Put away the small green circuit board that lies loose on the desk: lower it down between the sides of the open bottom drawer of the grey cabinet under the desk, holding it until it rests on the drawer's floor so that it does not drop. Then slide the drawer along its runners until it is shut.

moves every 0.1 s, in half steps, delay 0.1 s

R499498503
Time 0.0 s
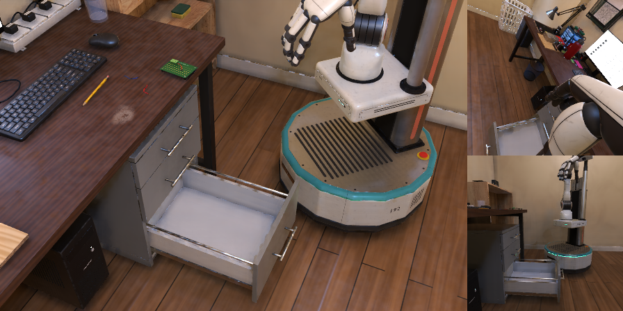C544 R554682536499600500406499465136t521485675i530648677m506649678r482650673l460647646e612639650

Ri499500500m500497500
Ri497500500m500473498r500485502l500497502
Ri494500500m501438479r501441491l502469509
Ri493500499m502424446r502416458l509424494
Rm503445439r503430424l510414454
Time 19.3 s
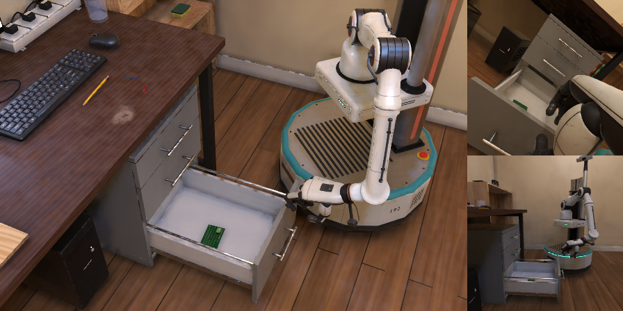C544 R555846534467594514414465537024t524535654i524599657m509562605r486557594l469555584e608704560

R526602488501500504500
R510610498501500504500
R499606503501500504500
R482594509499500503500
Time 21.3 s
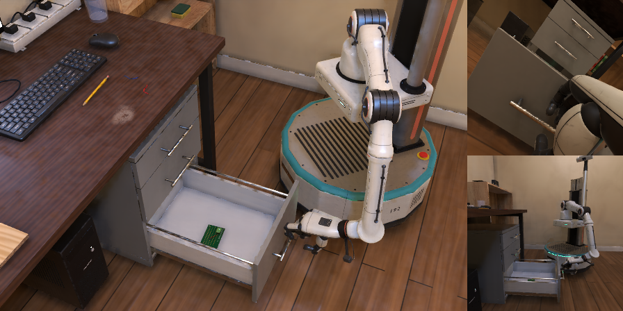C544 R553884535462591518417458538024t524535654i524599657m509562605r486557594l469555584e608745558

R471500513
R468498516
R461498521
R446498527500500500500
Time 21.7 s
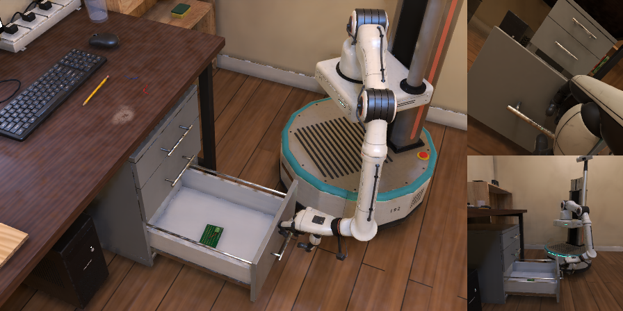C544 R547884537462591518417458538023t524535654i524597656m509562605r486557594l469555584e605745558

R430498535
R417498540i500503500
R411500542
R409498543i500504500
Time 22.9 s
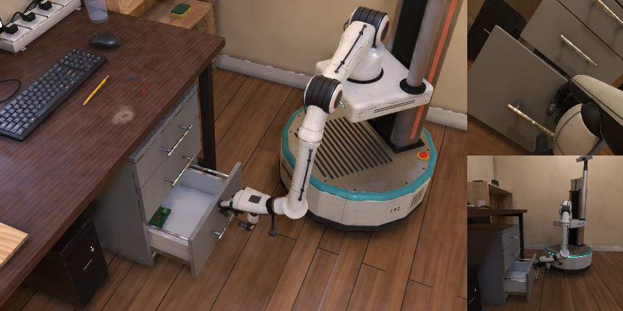C544 R492884563462591518417458537024t524535654i524599656m509562605r486557594l469555584e565742570

R409498543
R409498543
R417496540
R426498536
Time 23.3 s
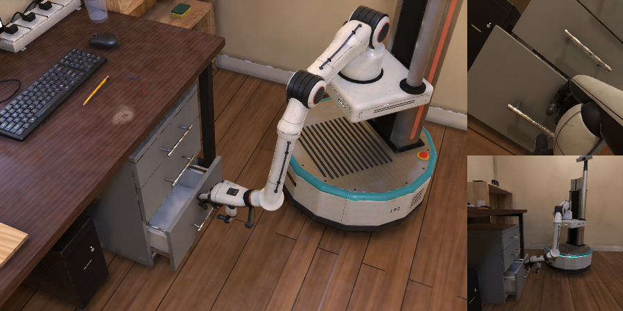C544 R472884572462591518417458537025t524535654i523599656m509562605r486557594l469555584e553744580

R440498529i500501500
R456498521
R471496513i500500501
R476496511
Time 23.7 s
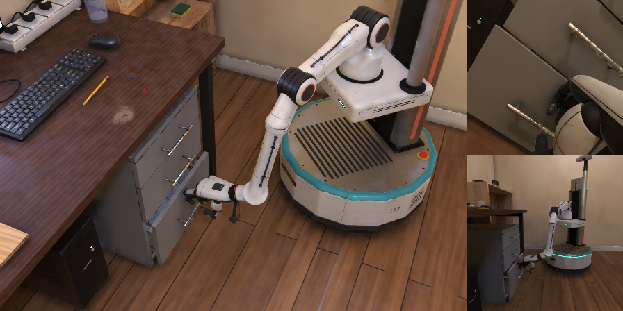C544 R460884577462591518417458537025t524534654i524599656m509562605r486557594l469555584e547746586

R480498510
R482498509i500500499
R481498507
R483498506
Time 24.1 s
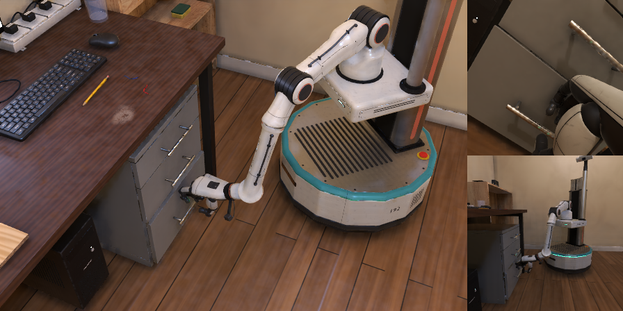C544 R456884579461590518418457537024t524534654i524598656m509562605r486557594l469555584e545747589

R491500505
hold
hold
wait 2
R516496492
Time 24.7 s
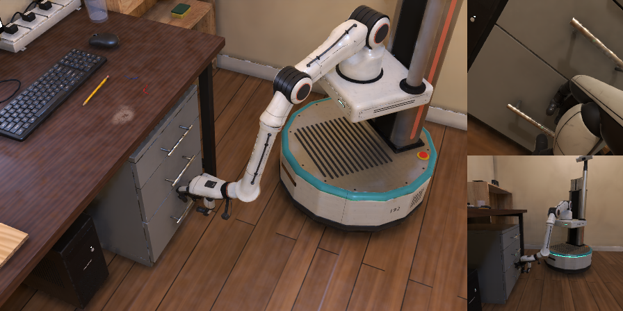C544 R454884580462591518417458537024t524534654i524599656m509562605r486557594l469555584e544748590

R535494485
R555488475
R568484470
R573472466
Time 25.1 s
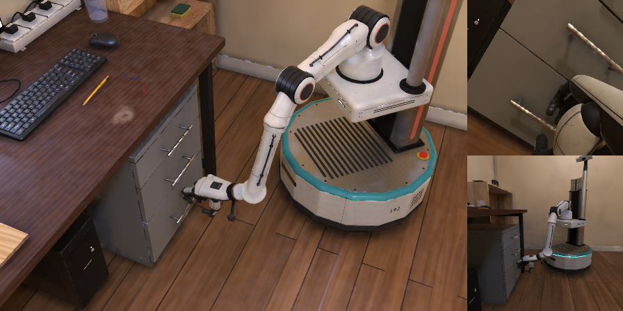C544 R461883577461591518418458538024t524535654i524599656m509562605r486557594l469555584e547745586

R571466467
R567460468
R560460473
R544468481
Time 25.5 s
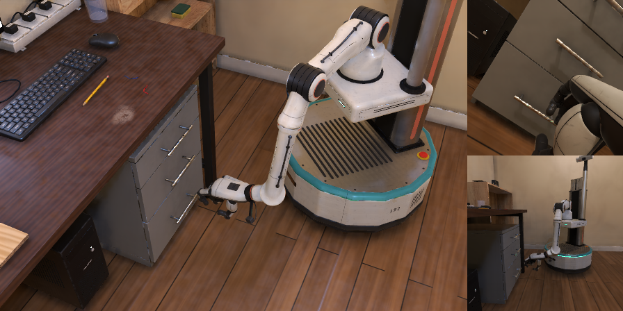C544 R477876570461590517418457537024t524535654i524599656m509562605r486557594l469555584e554735577

R529478487
R514490492
hold
hold
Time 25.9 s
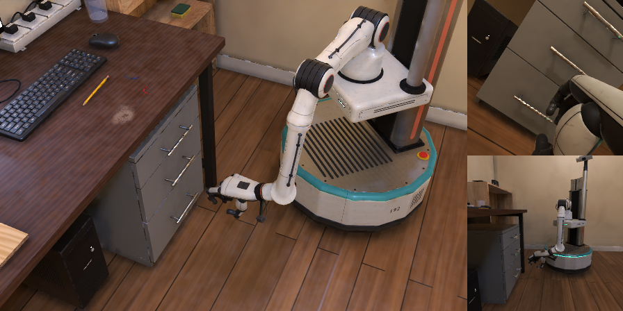C544 R484872566461590518418457538024t524535654i524599656m509562605r486557594l469555584e558730574

hold
hold
hold
hold
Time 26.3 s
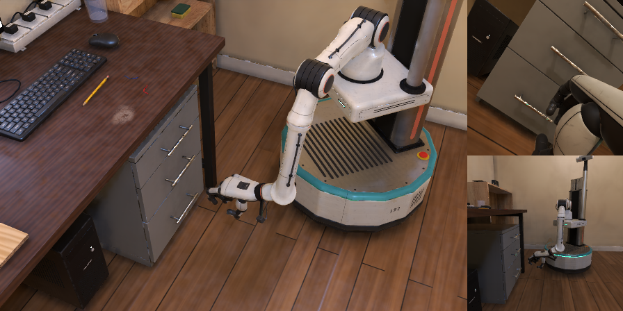C544 R484872566462591518417458537024t524535654i524599656m509562605r486557594l469555584e558730574

hold
hold
hold
hold
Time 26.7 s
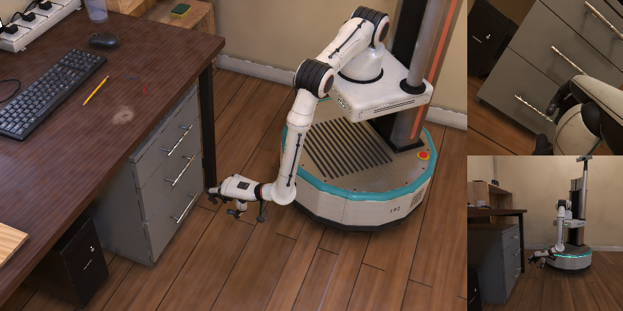C544 R484872566462591518417458538024t524535654i524599656m509562605r486557594l469555584e558730574

done
